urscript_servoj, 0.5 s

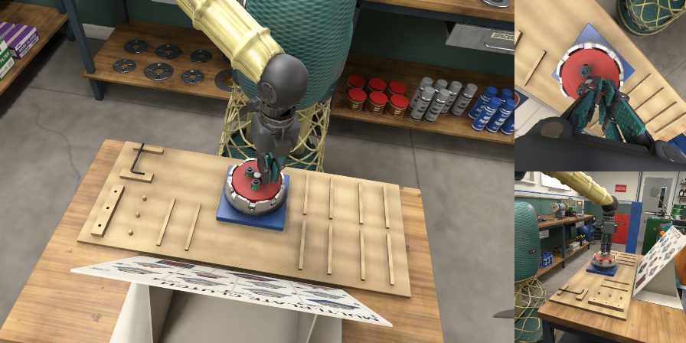R joints 137 16 55 103 -47 -68 34, 657 58 126, 0 0 -100, -50 87 0, 8. Torso joints 471. Camera 1171 104 752, -62 -8 -78, -23 97 8
servoj([2.3859, 0.2826, 0.9640, 1.7964, -0.8176, -1.1897, 0.5897])
rq_move(237)
set_torso([0.471])

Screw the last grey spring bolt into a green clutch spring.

servoj([2.3929, 0.2765, 0.9588, 1.7997, -0.8232, -1.1859, 0.6026])
rq_move(203)
